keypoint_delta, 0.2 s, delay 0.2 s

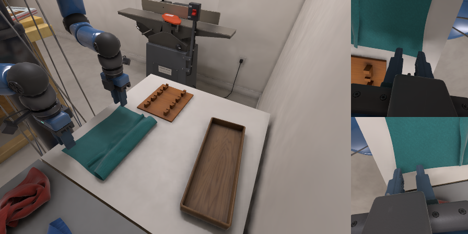R -321 457 356, 2 100 -1, 86 -2 -50, 24. L -201 457 567, 2 100 -1, -86 2 50, 24. Base. Camera 1323, 3 69 73, 100 -4 0

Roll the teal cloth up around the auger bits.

R495503503496499501496501501 L496502503495500502495502502 B500500500
